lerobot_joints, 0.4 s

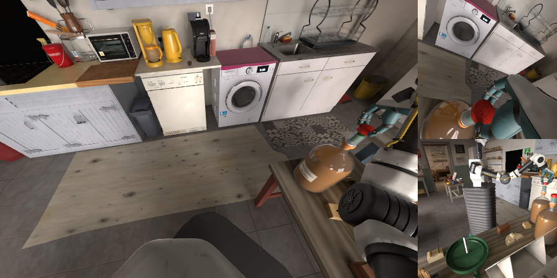R joints 68 -3 64 13 -94 -18, 693 -156 407, 0 1 -100, 90 44 1, 38, tips 15 17 124, 24 71 125, 6 70 125, -10 43 56, -22 42 51. Torso joints 327. Base. Camera 80 48 764, 50 43 -75, 63 -78 -3
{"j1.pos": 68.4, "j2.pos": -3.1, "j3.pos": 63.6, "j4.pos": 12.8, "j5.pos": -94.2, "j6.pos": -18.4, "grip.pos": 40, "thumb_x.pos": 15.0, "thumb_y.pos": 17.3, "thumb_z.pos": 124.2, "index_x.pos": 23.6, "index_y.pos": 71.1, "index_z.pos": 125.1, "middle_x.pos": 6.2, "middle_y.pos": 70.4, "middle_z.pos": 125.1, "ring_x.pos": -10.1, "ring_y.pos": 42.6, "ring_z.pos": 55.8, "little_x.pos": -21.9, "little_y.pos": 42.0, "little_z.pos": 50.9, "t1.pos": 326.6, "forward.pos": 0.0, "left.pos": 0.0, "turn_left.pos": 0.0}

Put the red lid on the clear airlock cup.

{"j1.pos": 66.9, "j2.pos": -3.1, "j3.pos": 64.3, "j4.pos": 12.7, "j5.pos": -93.4, "j6.pos": -18.7, "grip.pos": 25, "thumb_x.pos": 16.1, "thumb_y.pos": 34.0, "thumb_z.pos": 121.3, "index_x.pos": 22.7, "index_y.pos": 63.9, "index_z.pos": 123.7, "middle_x.pos": 6.1, "middle_y.pos": 64.1, "middle_z.pos": 123.1, "ring_x.pos": -10.1, "ring_y.pos": 42.6, "ring_z.pos": 55.6, "little_x.pos": -21.2, "little_y.pos": 41.2, "little_z.pos": 51.6, "t1.pos": 326.6, "forward.pos": 0.0, "left.pos": 0.0, "turn_left.pos": 0.0}
